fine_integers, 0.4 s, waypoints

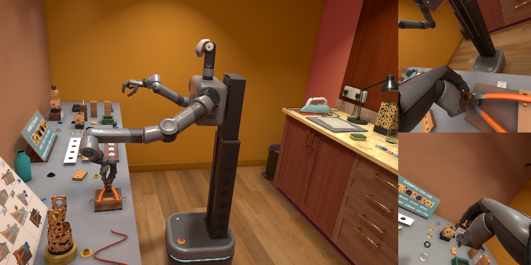R 527 -396 310, 57 -9 -82, 80 -14 58, 26, tips 16 25 124, 25 68 124, 6 68 124, -13 40 66. L 570 396 77, 3 2 -100, 57 82 3, 19, tips 18 -27 123, 25 -63 125, 6 -62 125, -14 -43 56. Base. Camera 421 1690 809, -19 -92 -34, -98 17 9
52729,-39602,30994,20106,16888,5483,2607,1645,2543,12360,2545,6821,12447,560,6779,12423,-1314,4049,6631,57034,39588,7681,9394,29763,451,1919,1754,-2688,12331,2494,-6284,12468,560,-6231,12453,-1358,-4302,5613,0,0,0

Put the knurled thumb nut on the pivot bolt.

52758,-39602,30973,20108,16892,5481,2573,1645,2553,12360,2564,6757,12446,560,6784,12420,-1333,4031,6574,56910,39822,7659,6105,30814,-1,1828,1747,-2582,12332,2494,-6387,12471,560,-6347,12456,-1339,-4311,5614,6,0,-3
